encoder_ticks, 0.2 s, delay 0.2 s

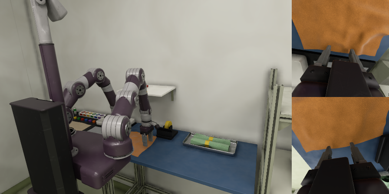R joints -14 59 -15 113 0 22 -75, 460 -90 852, 0 0 -100, 100 -1 0, 60. L joints -5 43 16 98 -1 23 -84, 459 154 852, -1 0 -100, -100 -1 1, 60. Torso joints 720. Base. Camera -502 -695 1480, 82 51 -27, 51 -86 -6
1888,2723,1882,3330,2044,2302,1192,60,1988,2536,2231,3164,2041,2312,1096,60,720,0,0,2048

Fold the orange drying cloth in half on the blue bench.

1888,2747,1891,3317,2044,2282,1192,60,1988,2550,2245,3165,2040,2282,1098,60,720,0,0,2048
